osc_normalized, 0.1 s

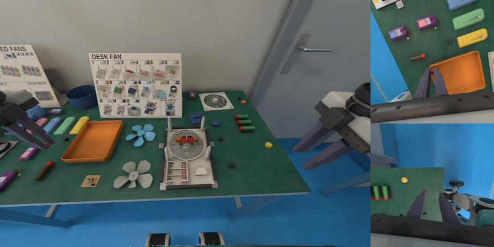R 315 -333 136, 0 0 -100, -99 14 0, 40. L 395 453 108, 0 1 -100, 99 -17 0, 12. Base. Head -1 46. Camera 150 -2 445, 69 -1 -72, -2 -100 0

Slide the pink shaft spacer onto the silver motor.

[0.000, 0.000, 0.000, 0.000, 0.000, 0.000, 0.38, 0.019, -0.161, 0.003, 0.006, 0.002, 0.022, 0.99, 0.000, 0.000, 0.000, 0.000, 0.000]
